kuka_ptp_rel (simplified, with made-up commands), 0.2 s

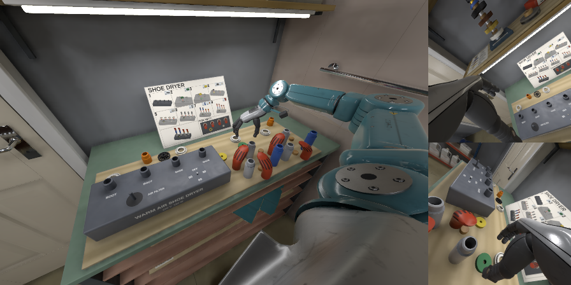R joints 64 90 -62 83 123 -62 -60, 438 -521 99, 0 1 -100, 73 68 0, 66, tips 15 7 125, 21 87 126, 4 88 125. L joints 155 -13 -76 42 -84 110 -121, 402 -79 548, 0 0 -100, -100 0 0, 96, tips 15 12 123, 21 -106 124, 4 -106 125. Torso joints 279. Base. Camera 143 -57 493, 57 -51 -64, -67 -74 0

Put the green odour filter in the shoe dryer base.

R: PTP_REL {A1 -1.04, A2 -5.19, A3 -0.29, A4 -7.50, A5 0.97, A6 -2.59, A7 -7.47}
R: GRIP(68.3)
L: PTP_REL {A1 0.01, A2 0.06, A3 0.02, A4 0.10, A5 0.02, A6 0.01, A7 0.06}
